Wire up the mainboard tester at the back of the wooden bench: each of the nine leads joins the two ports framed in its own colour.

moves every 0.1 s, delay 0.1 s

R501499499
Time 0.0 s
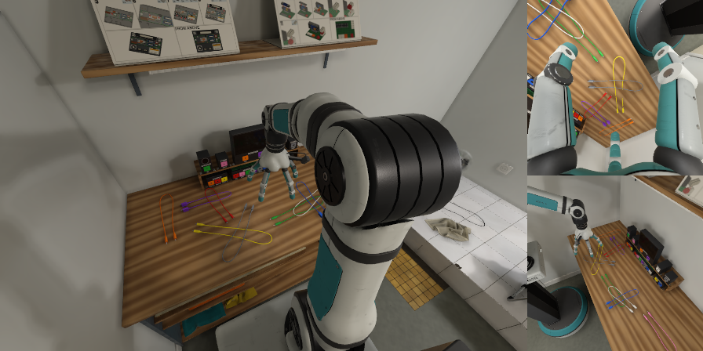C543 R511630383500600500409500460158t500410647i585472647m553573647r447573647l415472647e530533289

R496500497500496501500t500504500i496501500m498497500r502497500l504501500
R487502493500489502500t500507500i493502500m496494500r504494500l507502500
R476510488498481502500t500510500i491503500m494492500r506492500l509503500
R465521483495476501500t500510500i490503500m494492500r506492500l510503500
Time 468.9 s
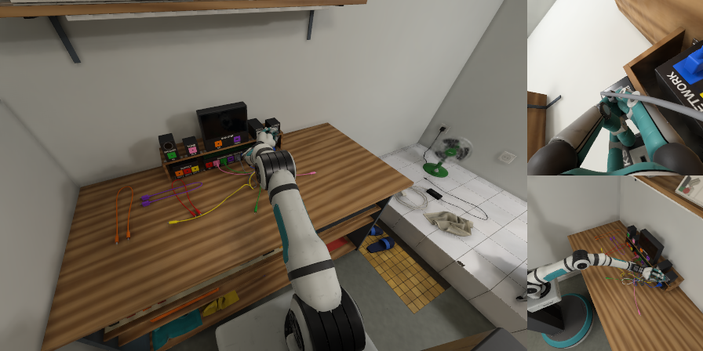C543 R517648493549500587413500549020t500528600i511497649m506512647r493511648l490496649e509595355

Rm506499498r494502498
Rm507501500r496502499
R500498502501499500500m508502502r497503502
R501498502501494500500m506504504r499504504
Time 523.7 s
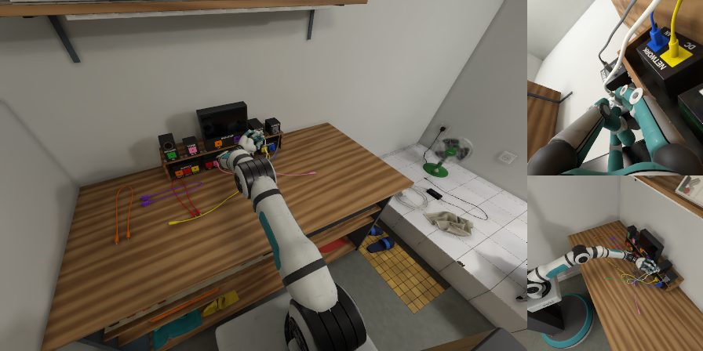C543 R503647480562499579421497562029t500528600i514495649m514512650r489518647l483494647e503598350

Ri498502498r496501499
Ri501500500
Ri503499501r498501500
Rr498502500
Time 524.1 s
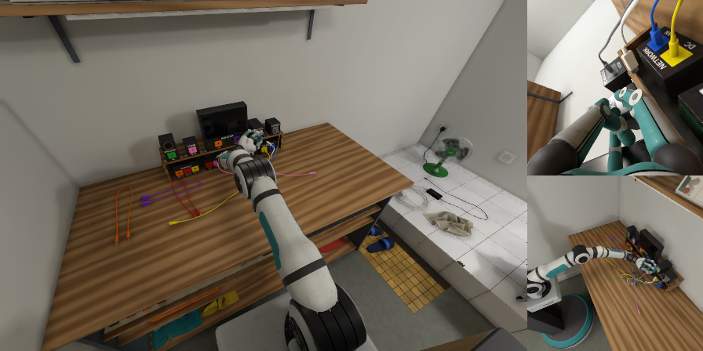C543 R503647480562499579421497562030t500528600i511497647m514512650r487518645l483494647e503598350

Ri502499501r498503500
Rr498504501
hold
Rr500504502
R501499499r500504503
R502499496r501504503
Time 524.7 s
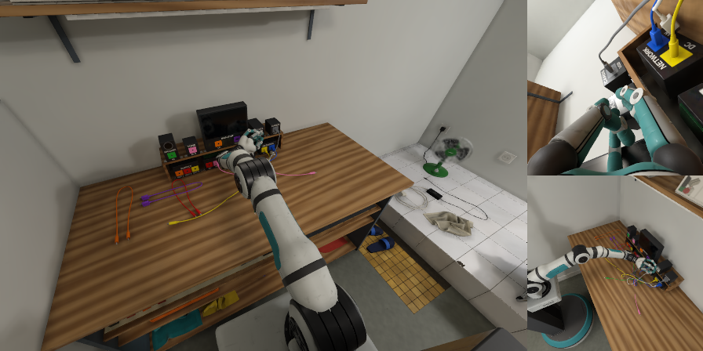C543 R503647480562499579421497562031t500528600i514496649m514512650r486519644l483494647e503598350

R502499493r502503502
R504499487i501499500m500501499r502499500
R506498482i502499499m499503498r501496499
R509494479498500499500i503499498m499504498r500496499
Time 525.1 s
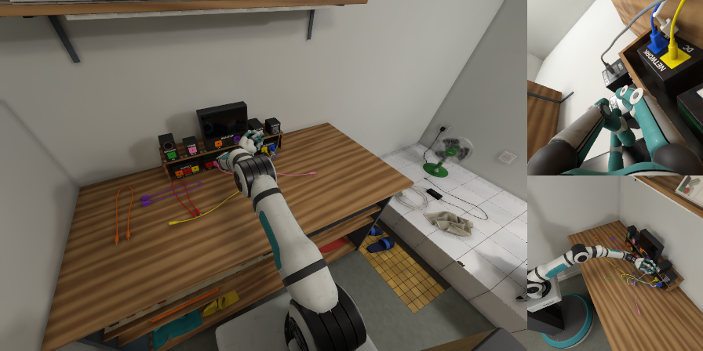C543 R504647477562499579421497562032t500528600i514496649m514512649r487522647l483494647e503594349

R512492477495501500500m499505499l499500500
R514491475492506507500i502499499m500504499
R515490476490511515500r500499500
R512492481490513521500
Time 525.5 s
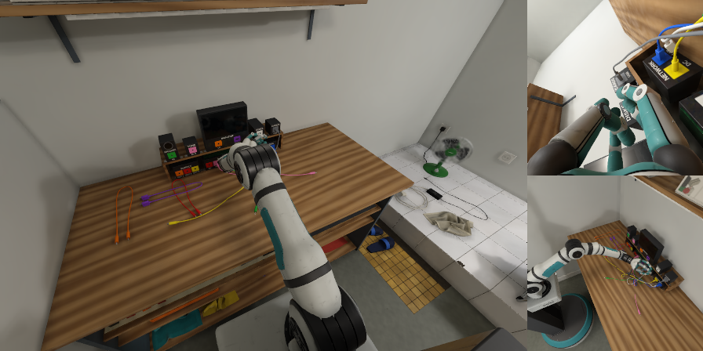C543 R509645468564506577423498564032t500528600i516495647m513517647r487519646l483494647e505582344

R510496487492513524500
R508498493493513526500i501500500
R507498496494512526500
R506500498495511527500
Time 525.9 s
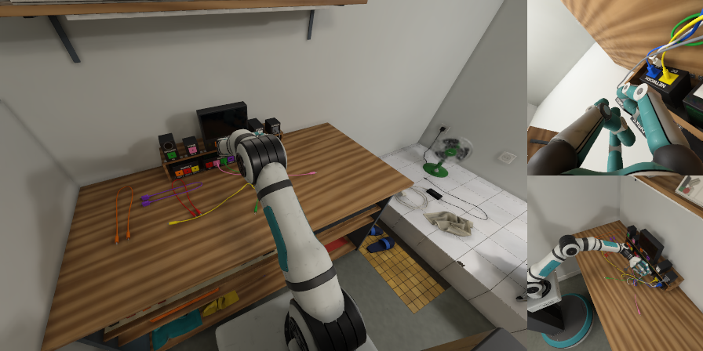C543 R513644462569538561440484578032t500528600i517495647m513518647r487518646l483494647e508574341

R506501499495511528500
R505503501495510528500
R505504503496509528500
R505506504497509528500
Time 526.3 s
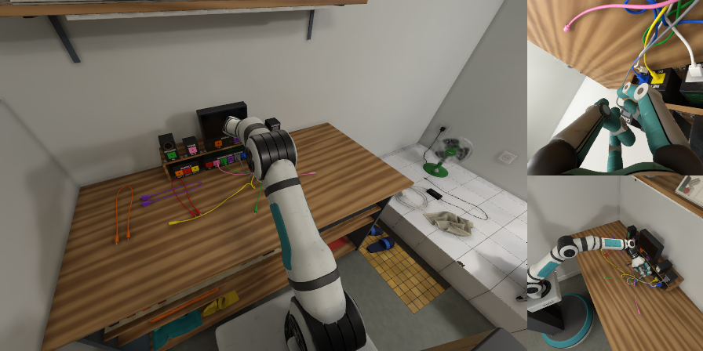C543 R514645461556568547462471588032t500528600i517495647m513518647r487518646l483494647e514571341

R504507506498509528500
R503510508498509528500
R502513511499509527500
R501519517500508526500
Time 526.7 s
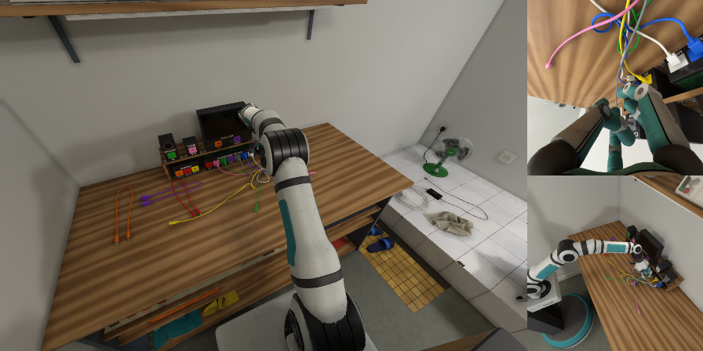C543 R515649463534586539485464592032t500528600i517495647m513518647r487518646l483494647e521571344

R499524520500507524500
R498523520501504515500
R497518516
R497510508
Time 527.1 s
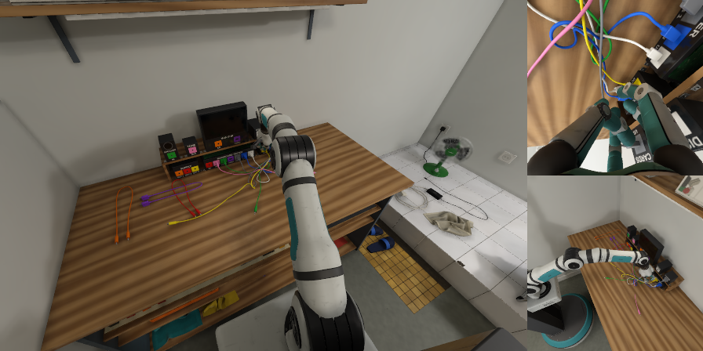C543 R514659472505593536510464593032t500528600i517495647m513518647r487518646l482494647e527580350

R499503501501500500500
hold
hold
hold
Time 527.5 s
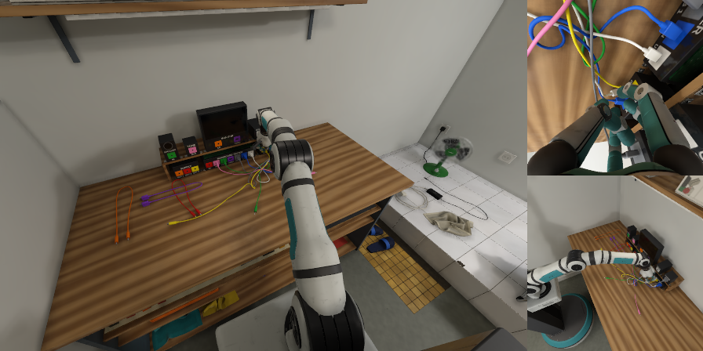C543 R513662474504593537510463592032t500528600i517495647m513518647r487518646l483494647e527583352

hold
R500499499
hold
hold
R500499499
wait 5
R503492494500501501500
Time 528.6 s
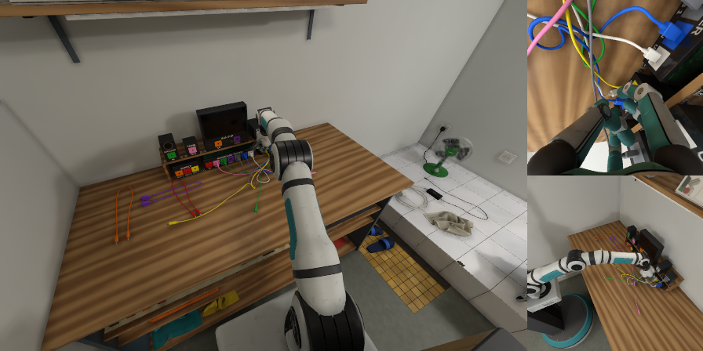C543 R512662474504593537510463592032t500528600i517495647m513518647r487518646l482494647e526583352

R506484489501503503500
R511482483502505507500
R516487479503508509500
R522493478503510511500
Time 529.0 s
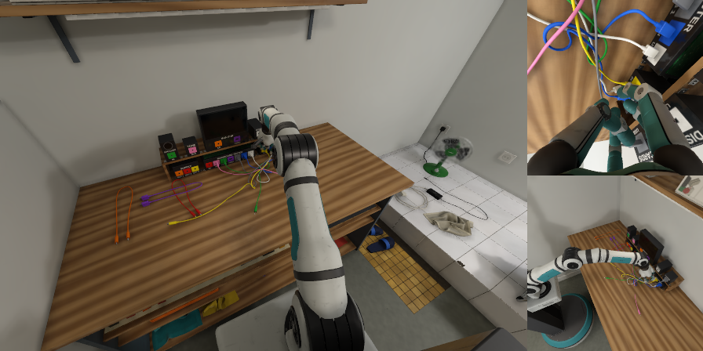C543 R515657470501592538516462591032t500528600i517495647m513518647r487518646l483494647e529575348

R525499480503510512500
R528506485503510512500
R528512491504511512500
R525516499504511513500
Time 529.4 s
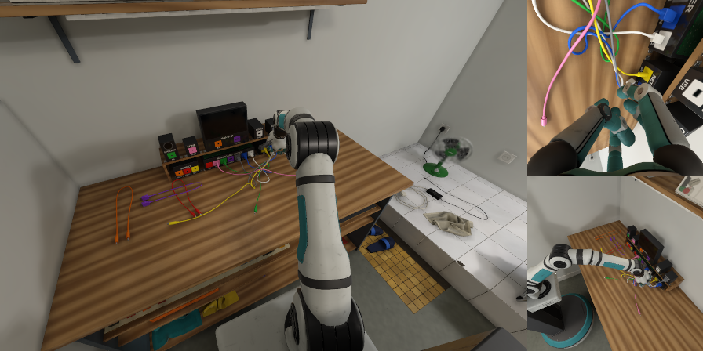C543 R525657463492590543535462585032t500528600i517495647m513518647r487518646l483494647e535564340

R521517505503510512500
R515515509503510511500
R509512510504510511500
R503509510503508509500
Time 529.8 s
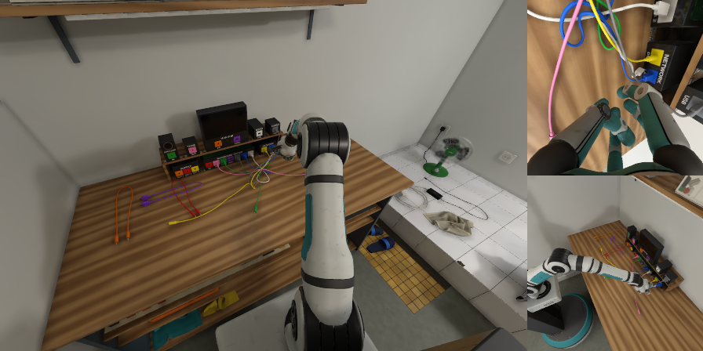C543 R533663464484586549553466578032t500528600i517495647m513518647r487518646l482494647e541565342

R501506508502506507500
R499502505502503504500
R500500501501501502500
hold
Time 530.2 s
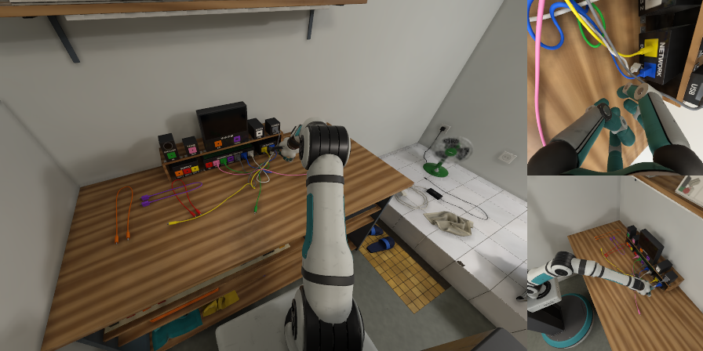C543 R534667468479581554565470570032t500528600i517495647m513518647r487518646l482494647e543569344

hold
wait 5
Ri498500500m495494500r505493500l502501500
Rm494492500r506492500
hold
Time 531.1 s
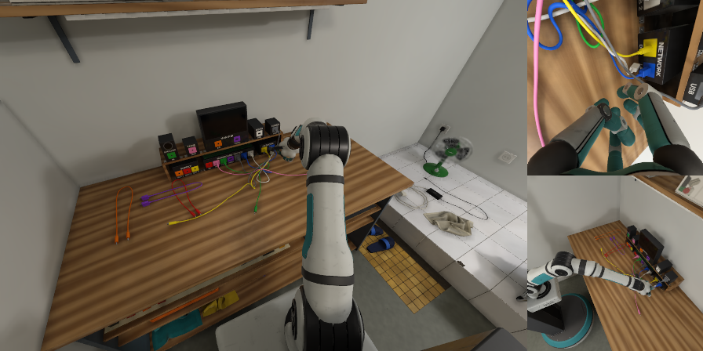C543 R534667468479581554565471570031t500528600i517495647m513517647r488517647l483494647e543569344

hold
hold
hold
hold
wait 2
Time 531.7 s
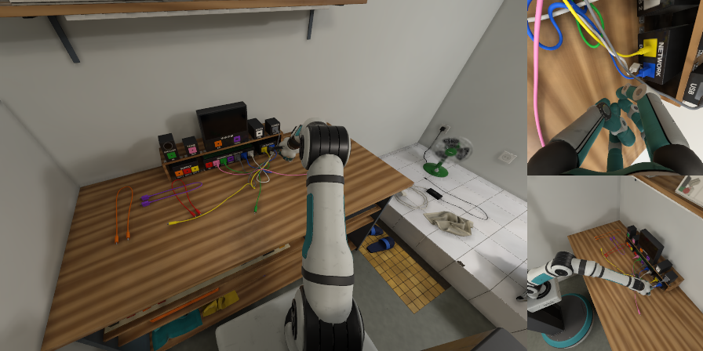C543 R534667468479581554565471570020t500528600i516495647m508510647r493510646l484495647e543569344

R499500499502502504500
R499501500504505509500
R500502500505506511500
R500502500505505511500
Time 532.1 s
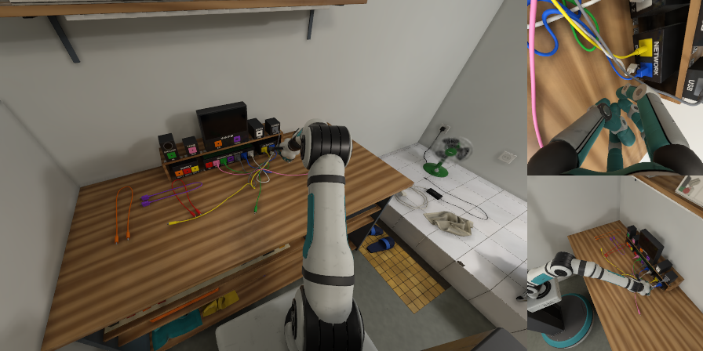C543 R533667469475577558571474565019t500528600i516495647m508510647r493510646l484495647e544568344

R500502500505505511500
R499502500505505512500
R499502501505505512500
R499502501505506511500
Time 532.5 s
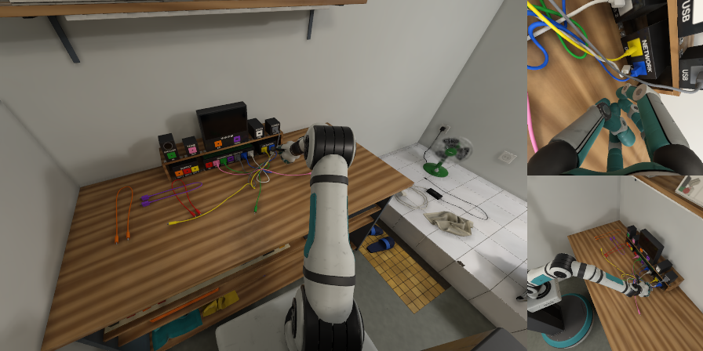C543 R533669469467568565579482558019t500528600i516495647m508510647r493510646l484495647e546569344

R499502500505506511500
R499503500505505511500
R500502501505505511500
R499502501504505511500
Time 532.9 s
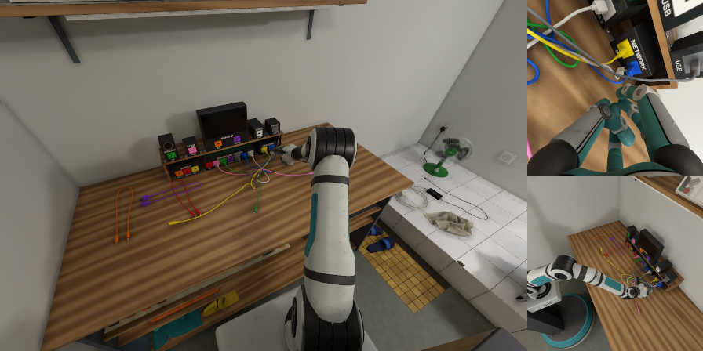C543 R532670470463558573586492551019t500528600i516495647m508510647r493510646l484495647e547570345

R494503502503504507500
R490505504
R489505504
R490504504
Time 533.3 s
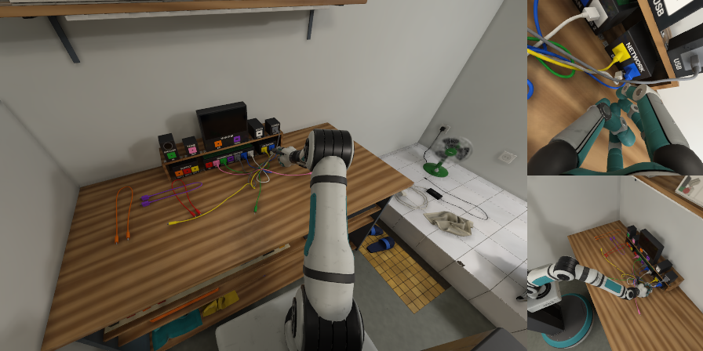C543 R529672472461552576588498547019t500528600i516495647m508510647r493510646l484495647e547573347

R491502504
R491501504
R491499505
R491498505
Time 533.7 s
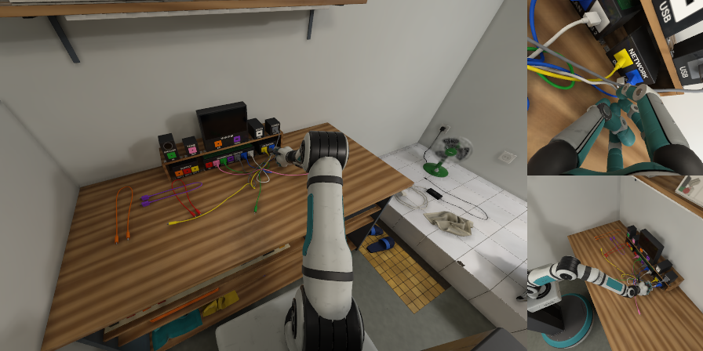C543 R526673474461552576588498547019t500528600i516495647m508510647r493510646l484495647e545575348

R492499505
R493499504
R495499502
R497499501
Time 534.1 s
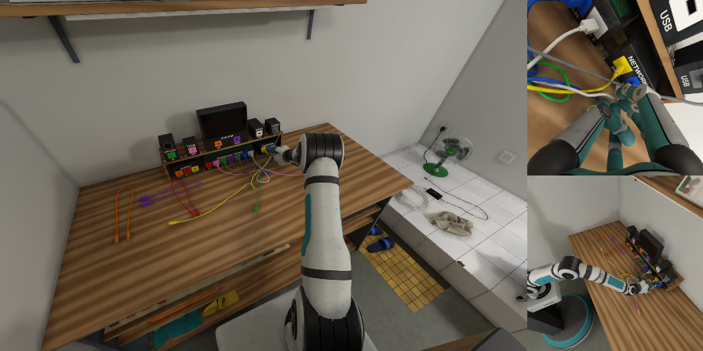C543 R522673476461552576588498547019t500528600i516495647m508510647r493510646l484495647e543576349

hold
hold
R500499499
hold
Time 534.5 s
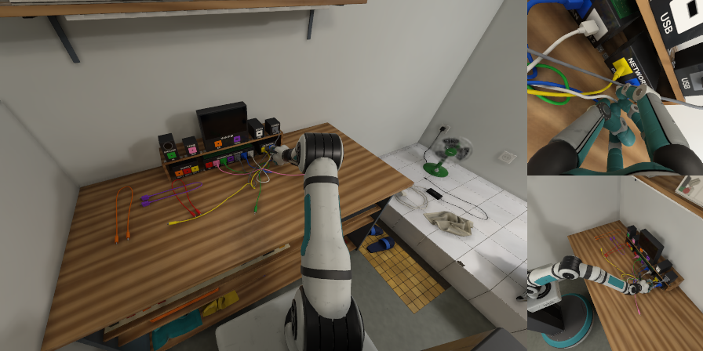C543 R522673477461552576588498547019t500528600i516495647m508510647r493510646l484495647e543577349

hold
Ri490503499l510503499
hold
hold
hold
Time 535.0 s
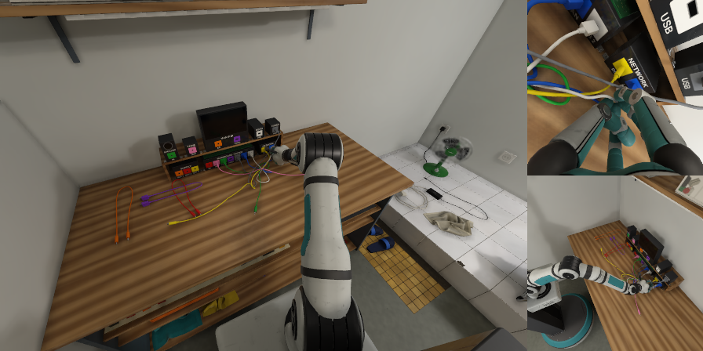C543 R522673477461552576588498547020t500528600i509496647m507511647r493511647l491496647e543577349

Rr500499500
hold
hold
hold
hold
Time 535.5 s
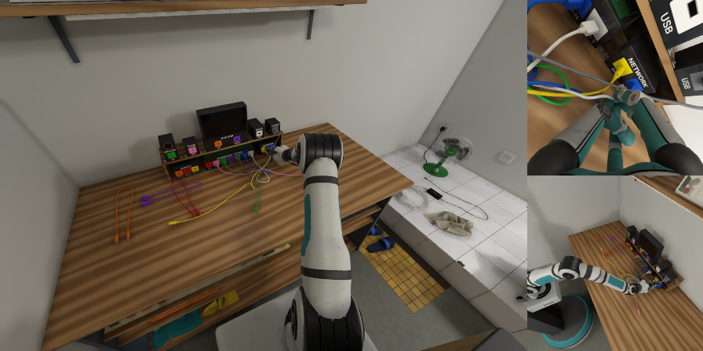C543 R522673477461552576588498547020t500528600i509497647m507511647r493511647l491497647e543577349

R501497497
R502495495
R504493493
R507491492
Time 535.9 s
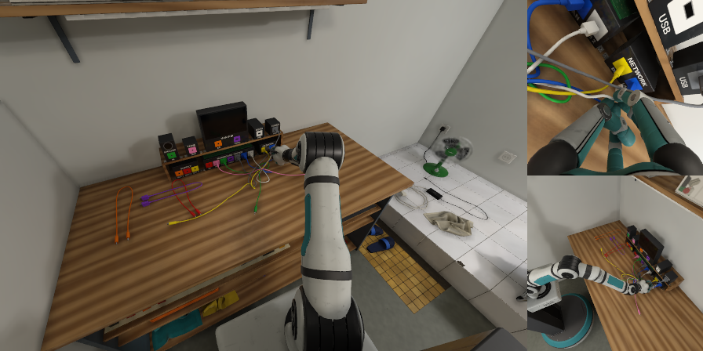C543 R522672475461552576588498547020t500528600i509497647m507511647r493511647l491497647e543576349

R509490490
R511492488
R513493488
R513495488
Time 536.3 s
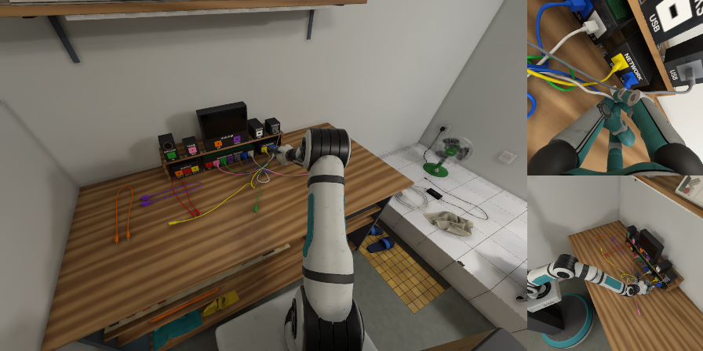C543 R526669472461552576588497547020t500528600i509496647m507511647r493511647l491497647e544571346

R512497489
R510498491
R506499495
R502499498
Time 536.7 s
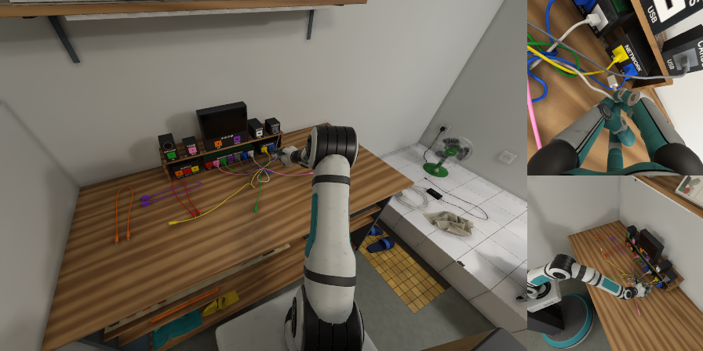C543 R531668468461552576588498547020t500528600i509496647m507511647r492511647l491497647e547569344

hold
hold
hold
Ri495502497m502502500r498502500l505502497
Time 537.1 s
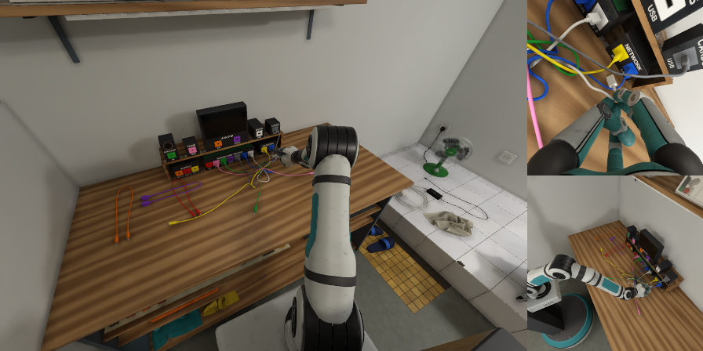C543 R531668468461552576588498547020t500528600i509496647m507511647r492511647l491497647e547568343

hold
hold
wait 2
Rl504501497
hold
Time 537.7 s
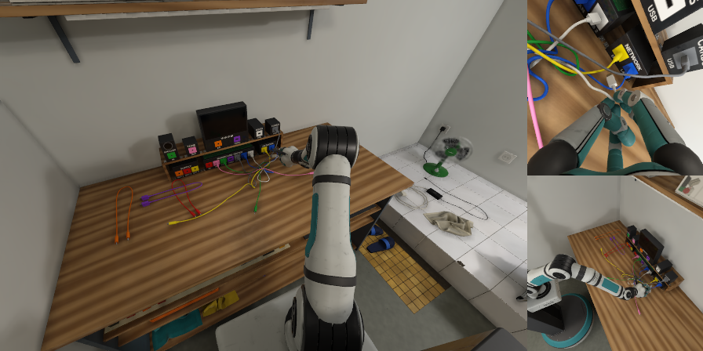C543 R531668468461552576588498547024t500528600i508497647m509513647r491513647l492498647e547568343

hold
hold
hold
R503496496499500498500
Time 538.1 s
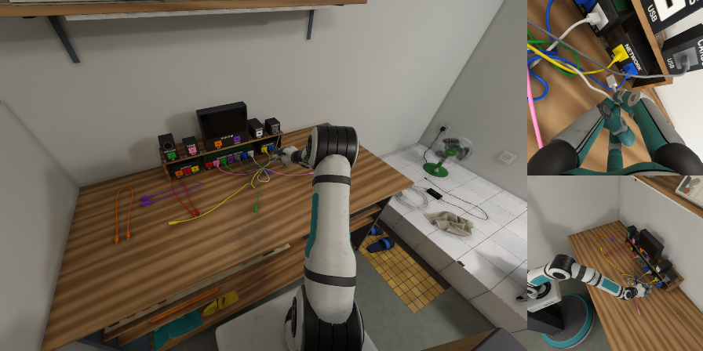C543 R531668468461552576588498547024t500528600i508498646m509513647r491513647l491498646e547568343

R505493493498500496500
R508490490497500493500
R509491489496500490500
R511491490495501488500
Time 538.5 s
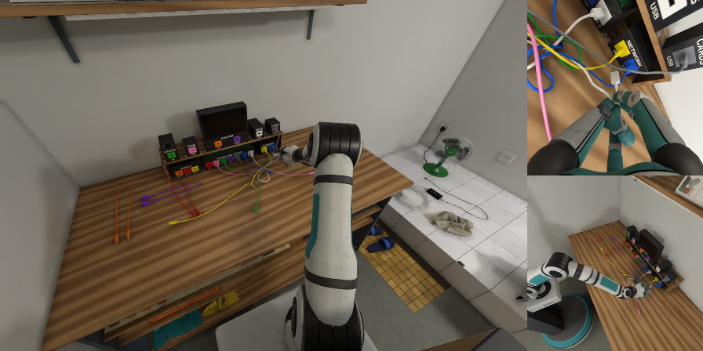C543 R533667465465556574588494547024t500528600i508498646m509513647r491513647l491498646e547565341

R511492490494501487500
R511493491494501487500
R511494493494501488500
R510495494495500489500
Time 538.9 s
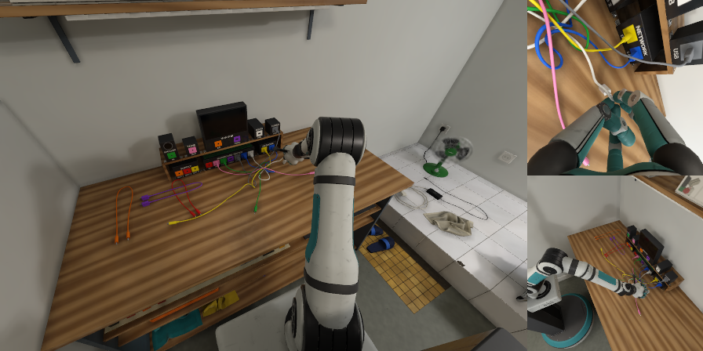C543 R539664461478569569586480547024t500528600i508498646m509513647r491513647l491498646e545560336

R509496496496500490500
R507497496496501490500
R506497497496501491500
R507497498496501491500
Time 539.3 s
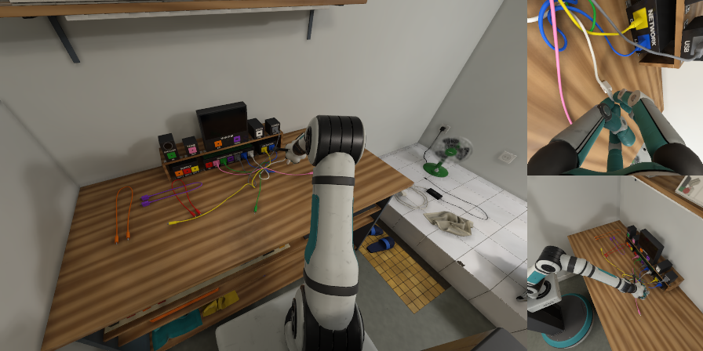C543 R542662460488575565583471548024t500528600i508498646m509513647r491513647l491498646e544558335

R508498498496500490500
R508498498495500490500
R508499499495501489500
R508499501495501487500
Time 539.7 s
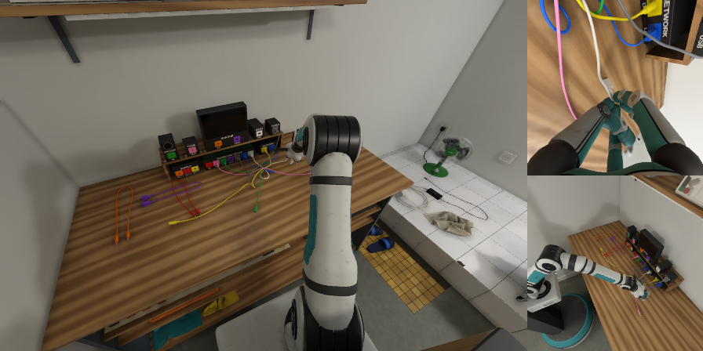C543 R546662459501580560578462550024t500528600i508498646m509513647r491513647l491498646e542558335

R507498501495501487500
R506498501496501490500
R503499500498501495500
hold
